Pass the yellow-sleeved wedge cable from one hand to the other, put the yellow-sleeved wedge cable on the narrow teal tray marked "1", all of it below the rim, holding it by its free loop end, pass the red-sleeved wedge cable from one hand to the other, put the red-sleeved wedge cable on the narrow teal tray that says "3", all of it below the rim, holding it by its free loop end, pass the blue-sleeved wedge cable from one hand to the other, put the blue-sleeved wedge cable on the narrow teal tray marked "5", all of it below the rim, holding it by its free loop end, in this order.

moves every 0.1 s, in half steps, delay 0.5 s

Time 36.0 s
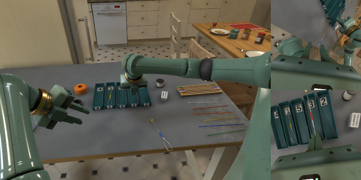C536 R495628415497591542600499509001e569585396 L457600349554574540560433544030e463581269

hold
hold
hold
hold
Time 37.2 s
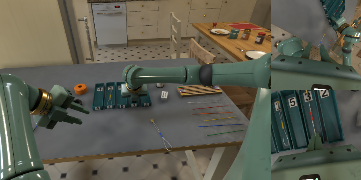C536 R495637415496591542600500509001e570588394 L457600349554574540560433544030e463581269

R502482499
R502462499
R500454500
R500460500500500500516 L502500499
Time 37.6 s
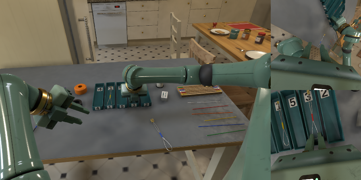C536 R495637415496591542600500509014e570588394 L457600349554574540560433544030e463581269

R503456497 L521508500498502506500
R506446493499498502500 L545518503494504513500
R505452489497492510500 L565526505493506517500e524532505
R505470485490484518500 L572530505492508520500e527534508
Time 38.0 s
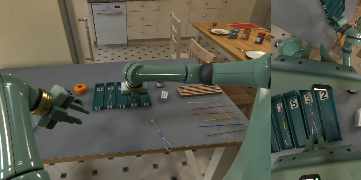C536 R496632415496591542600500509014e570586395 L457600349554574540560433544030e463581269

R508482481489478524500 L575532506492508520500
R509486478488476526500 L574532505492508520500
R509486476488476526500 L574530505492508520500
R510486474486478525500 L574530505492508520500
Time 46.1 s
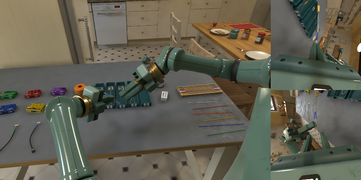C536 R486599373422559479545576547030e597586397 L475603378552537577526407527001e481597274

R481516492
R490508497
hold
R501500498
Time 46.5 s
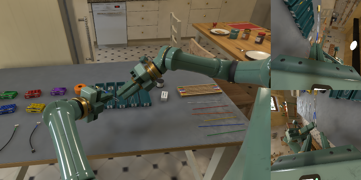C536 R483600373421558479544577547030e594589396 L475601379552530580522405522001e482598274

R501498498500500500470
hold
hold
hold
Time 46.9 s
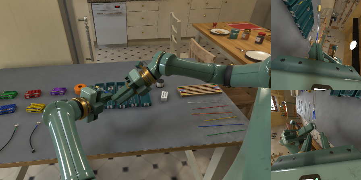C536 R480603372421558479544577547030e592591395 L475601379552530580522405522001e482598274

hold
hold
L502500499500500500529
hold
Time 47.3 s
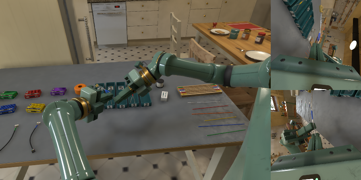C536 R480603371422558479544577547001e592591395 L475601379552530580522405521001e482598274

hold
R501500498
L497496495
L486490477
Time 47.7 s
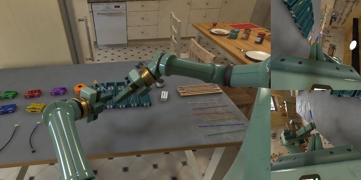C536 R480603371421558479544577547001e592591395 L475601379552530580522405522012e482598274

L473482457
L466480448
R500500500501500498500 L467482450
R501502511502504494500 L475484459
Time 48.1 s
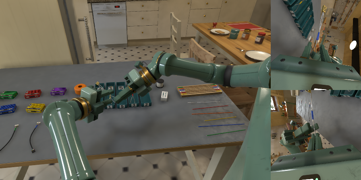C536 R480603371421558479544577547001e592591395 L475601379552530580522405522030e482598274

R500504521505510489500 L482486470
R499508531509514484500 L490492484
R499510539511518478500
R499512544512520474500
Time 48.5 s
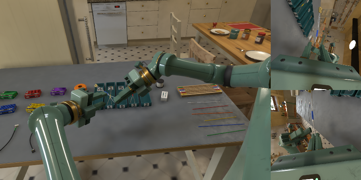C536 R480603372422559479545576547001e591591395 L467597368552530580522405522030e477600266

R501512544512522474500
R501512544514522475500
R502512542514522475500 L501498498
R502512540514522473500
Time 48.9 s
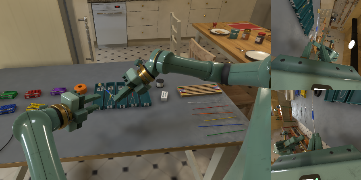C536 R480605378428568490557568546001e588588397 L466596365552530580522405522030e475600264

R502512540512522472500
R502512540512522474500
R503514539514522475500
R503518545514522473500
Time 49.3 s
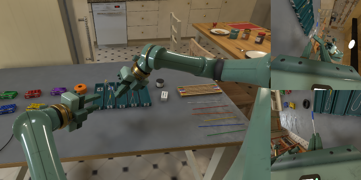C536 R480608387441581507576551541001e580584398 L466596365552530580522405522030e475600264

R503522553512522472500
R503524553512520474500
R503524547513518477500
R504520537512516481500
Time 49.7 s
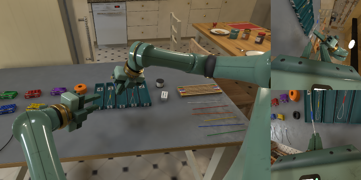C536 R480611396460589523589532532001e570580398 L466596365552530580522405522030e475600264

R504516528509514484500
R502512521505510489500
R502510513505508491500
R502504507
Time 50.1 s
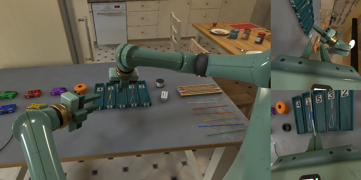C536 R480616407482592536597511519001e561578396 L466596365552530580522405522030e475600264

hold
hold
hold
hold
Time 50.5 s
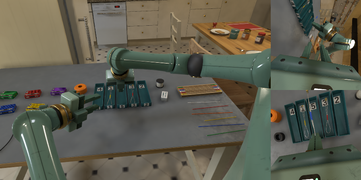C536 R481619412495591542599500511001e556577393 L466596365552530580522405522030e475600264

R502516501490500499500
R504534501480500498500
R503550503484500499500
R504558501492500500500
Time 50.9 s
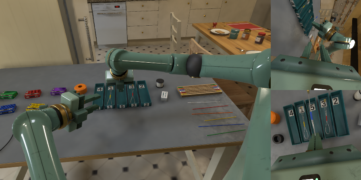C536 R481619412495591542599500511001e555577393 L466596365552530580522405522030e475600264

R502552501
R501542498
R501532498500500500500
R501524498
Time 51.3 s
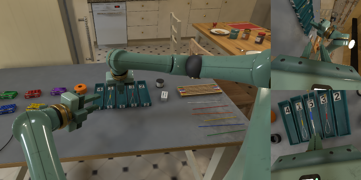C536 R481626413496594533599500511001e555579392 L466596365552530580522405522030e475600264

R502512501
hold
R500498500
hold
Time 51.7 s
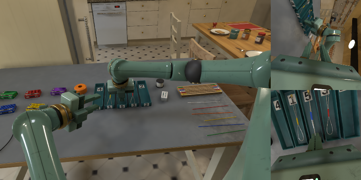C536 R481636413497595532599500511001e555583390 L466596365552530580522405522030e475600264

hold
R501498498500500500513
hold
hold
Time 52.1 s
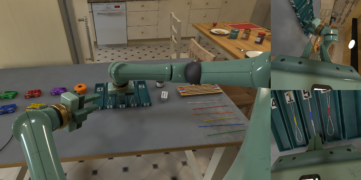C536 R481638413497595532599500511001e555583390 L466596365552530580522405522030e475600264

hold
R502492501
R502474501
R500458500
R501458498
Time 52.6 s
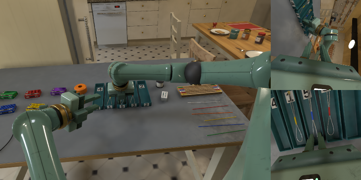C536 R481637413497595532599500511014e555583390 L466596365552530580522405522030e475600264

R501460498500500500516
R502452499
R501440496500500500518
R502432492
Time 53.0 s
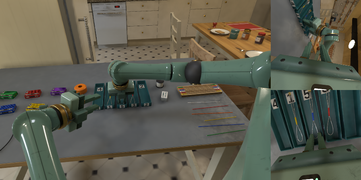C536 R481634413497595532599500511014e555582391 L466596365552530580522405522030e475600264

R502430488500500500506
R502438488
R502448488498500499504
R501460490
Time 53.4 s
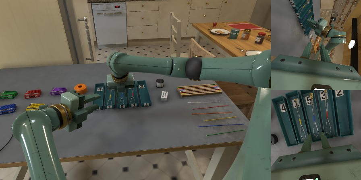C536 R481624413496595532599500511040e555578393 L466596365552530580522405522030e475600264

R502470492
hold
R501494498
hold
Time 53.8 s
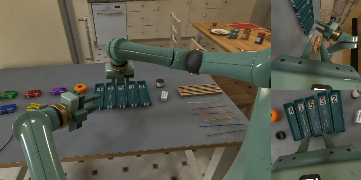C536 R481611410496595532599500511050e555572395 L466596365552530580522405521030e475600264

hold
hold
hold
hold
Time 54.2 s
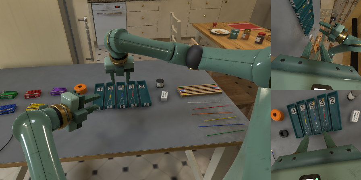C536 R482606409496595531599500511050e554570395 L466596365552530580522405522030e475600264

hold
hold
hold
hold
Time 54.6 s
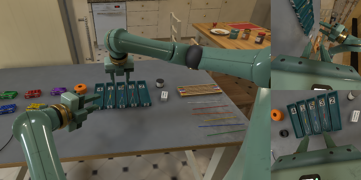C536 R482606409496595531599500511050e554570395 L466596365552530580522405522030e475600264

hold
hold
hold
hold
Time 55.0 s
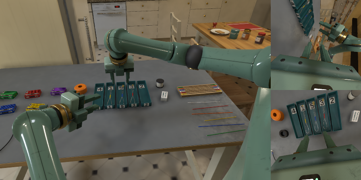C536 R482606409496595531599500511050e554570395 L466596365552530580522405522030e475600264

done
